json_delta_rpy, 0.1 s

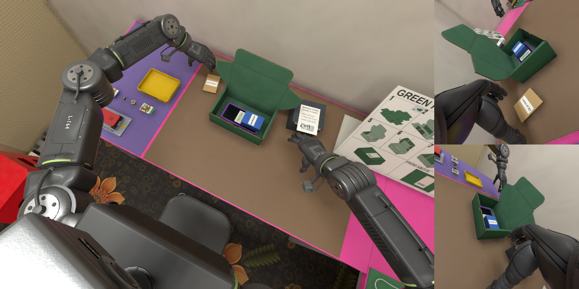R 473 -217 960, 7 6 -100, 76 64 9, 81, tips 12 -13 102, 18 91 102, 4 93 104, -11 92 101, -24 90 85. L 670 227 911, 21 4 -98, -19 98 0, 75, tips 13 5 104, 17 -84 105, 3 -83 106, -11 -84 102, -24 -84 88. Base. Camera 208 -53 1556, 29 12 -95, 44 -90 2

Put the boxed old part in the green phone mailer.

{"right": {"grip": 0.99}, "left": {"position": {"x": 0.4, "y": -0.6, "z": -6.9}}}
